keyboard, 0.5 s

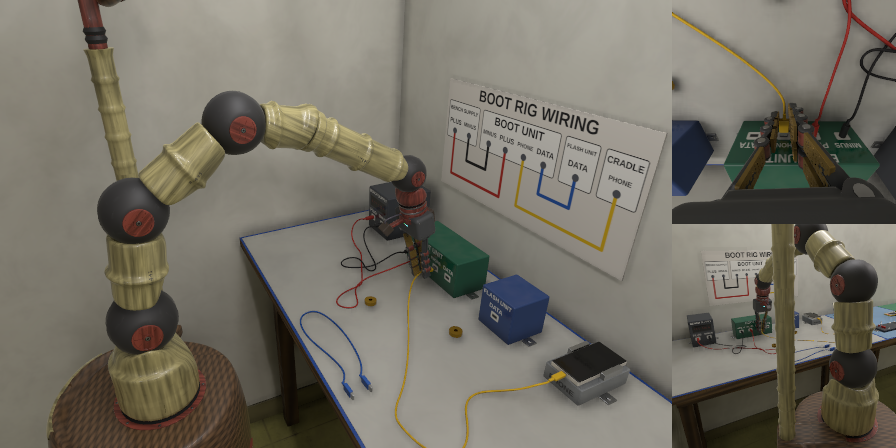R 209 653 1029, 20 97 11, -47 0 88, 14. Base. Camera 1529, -1 45 89, 100 2 0

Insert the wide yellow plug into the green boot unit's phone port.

> d6 w2 x7
